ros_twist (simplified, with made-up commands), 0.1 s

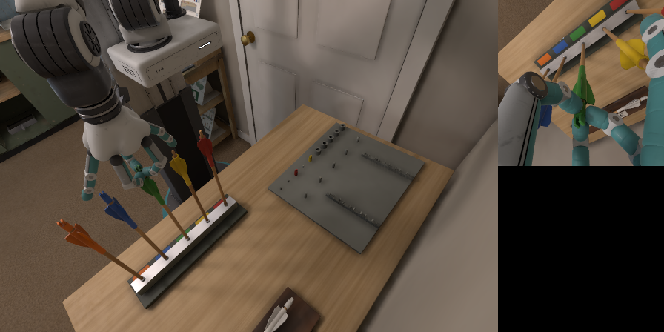R 493 -306 353, -1 -3 -100, 100 -2 -1, 7, tips 0 -11 132, 89 -29 145, 7 9 133, -8 10 132, -99 -32 141. Base. Camera 889 -357 718, -50 41 -76, 72 68 -11

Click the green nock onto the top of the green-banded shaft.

twist: {linear: {x: -0.008, y: 0.001, z: -0.022}, angular: {x: 0.00, y: 0.00, z: 0.00}}
gripper: {position: 0.000}
thumb: {thumb_x: 0.000, thumb_y: 0.000, thumb_z: 0.000}
index: {index_x: 0.000, index_y: 0.000, index_z: 0.000}
middle: {middle_x: 0.000, middle_y: 0.000, middle_z: 0.000}
ring: {ring_x: 0.000, ring_y: 0.000, ring_z: 0.000}
little: {little_x: 0.000, little_y: 0.000, little_z: 0.000}
cmd_vel: {linear: {x: 0.000, y: 0.000}, angular: {z: 0.00}}
